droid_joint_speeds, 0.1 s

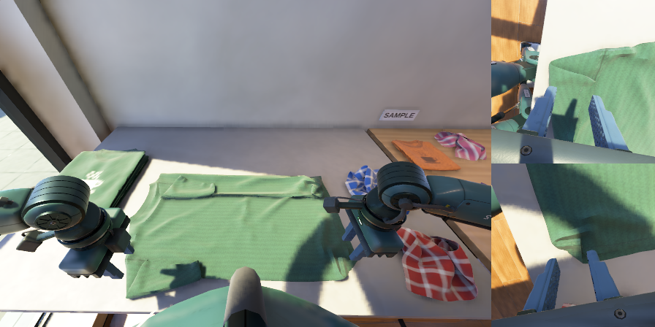R joints 70 69 -82 135 -103 87 -24, 313 -246 906, 0 0 -100, 100 -1 0, 34. L joints 89 77 -104 141 78 -81 -24, 278 267 908, 0 0 -100, 100 0 0, 40. Torso joints 401. Base. Head 0 41. Camera 113 0 1337, 75 0 -66, 0 -100 0

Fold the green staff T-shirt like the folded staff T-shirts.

[-0.10, 0.02, -0.06, -0.12, -0.05, -0.08, -0.12, 0.69, -0.16, 0.01, -0.09, 0.09, -0.23, 0.10, 0.12, 0.64, -0.001, 0.000, 0.000, 0.00, 0.00, 0.00]
